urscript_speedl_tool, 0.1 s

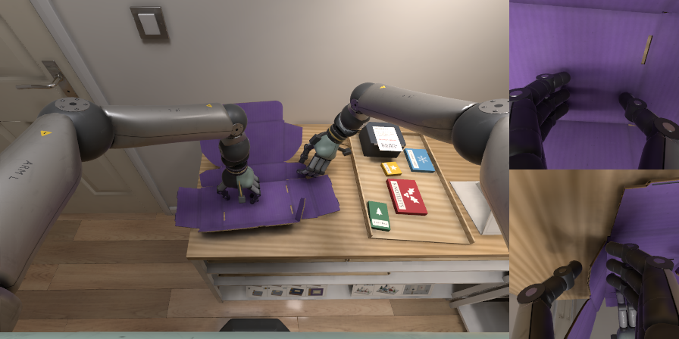R 168 662 516, -47 88 -7, 11 -1 -99, 30, tips 0 -25 145, 23 23 146, 0 23 147, -23 23 146. L -48 687 415, 1 100 0, -100 1 -10, 61, tips 0 41 145, 23 -37 146, 0 -38 146, -23 -41 146. Base. Head 0 53. Camera 1507, 0 80 60, 100 0 0

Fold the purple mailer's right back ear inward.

speedl(in_tool([-0.013, 0.113, 0.025, 0.00, 0.00, 0.00]), a=5) # right
rq_move(194) # right
set_thumb([0.000, 0.000, 0.000]) # right
set_index([0.000, 0.000, 0.000]) # right
set_middle([0.000, 0.000, 0.000]) # right
set_ring([0.000, 0.000, 0.000]) # right
speedl(in_tool([0.000, 0.000, 0.000, 0.00, 0.00, 0.00]), a=5) # left
rq_move(139) # left
set_thumb([0.000, 0.000, 0.000]) # left
set_index([0.000, -0.011, 0.008]) # left
set_middle([0.000, 0.000, 0.000]) # left
set_ring([0.000, 0.000, 0.000]) # left
set_base([0.000, 0.000, 0.00])
set_head([0.00, 0.00])
